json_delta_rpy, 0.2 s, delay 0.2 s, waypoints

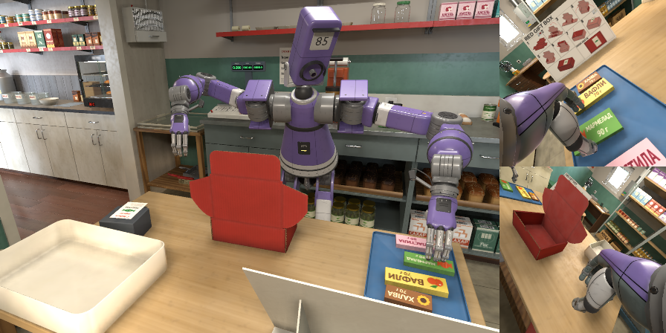R 352 -407 222, 1 -1 -100, 94 34 1, 37, tips 15 21 125, 21 73 125, 4 73 125, -13 73 121. L 555 405 64, 0 0 -100, -99 15 0, 69, tips 15 -4 124, 21 -89 126, 4 -89 125, -13 -90 121. Base. Camera 1398 163 580, -90 -27 -34, -28 96 -3

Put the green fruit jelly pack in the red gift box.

{"right": {"rotation": {"roll": -0.4, "pitch": 0.0, "yaw": 0.7}, "thumb": {"thumb_x": -0.4, "thumb_y": -0.2, "thumb_z": -0.3}, "index": {"index_x": -0.1, "index_y": 0.0, "index_z": -0.4}, "middle": {"middle_x": 0.0, "middle_y": -0.1, "middle_z": 0.0}, "ring": {"ring_x": 0.0, "ring_y": -0.4, "ring_z": 0.9}}, "left": {"position": {"x": -0.3, "y": -0.9, "z": -42.0}, "rotation": {"roll": 0.0, "pitch": -0.1, "yaw": -1.8}, "thumb": {"thumb_x": 0.0, "thumb_y": 0.2, "thumb_z": 0.0}, "index": {"index_x": 0.0, "index_y": -0.2, "index_z": 0.0}, "middle": {"middle_x": 0.0, "middle_y": 0.8, "middle_z": 0.0}, "ring": {"ring_x": 0.1, "ring_y": 0.5, "ring_z": 0.0}}, "base": {"forward": 0.9, "left": 0.5, "turn_left": 0.0}}
